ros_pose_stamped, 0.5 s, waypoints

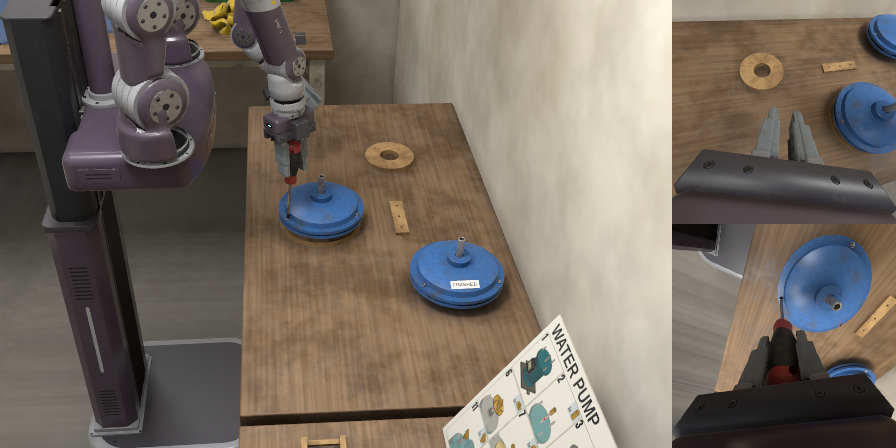R 306 -57 191, 5 -10 -99, 82 57 -1, 33. L 367 249 169, 67 -24 -70, -35 -94 -1, 17. Base. Camera 261 -1403 1080, 8 79 -61, 100 -9 2
right_pose: {position: {x: 0.3061, y: -0.0574, z: 0.1911}, orientation: {x: 0.463, y: 0.885, z: -0.031, w: 0.043}}
right_gripper: {position: 0.0326}
left_pose: {position: {x: 0.3674, y: 0.2491, z: 0.1688}, orientation: {x: 0.907, y: -0.163, z: 0.383, w: 0.066}}
left_gripper: {position: 0.0167}
base: {forward: 0.0000, left: 0.0000, turn_left: 0.000}

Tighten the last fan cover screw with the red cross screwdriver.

right_pose: {position: {x: 0.3035, y: -0.0589, z: 0.1895}, orientation: {x: 0.538, y: 0.841, z: -0.036, w: 0.041}}
right_gripper: {position: 0.0014}
left_pose: {position: {x: 0.3672, y: 0.2490, z: 0.1689}, orientation: {x: 0.907, y: -0.163, z: 0.383, w: 0.065}}
base: {forward: 0.0001, left: 0.0000, turn_left: 0.000}
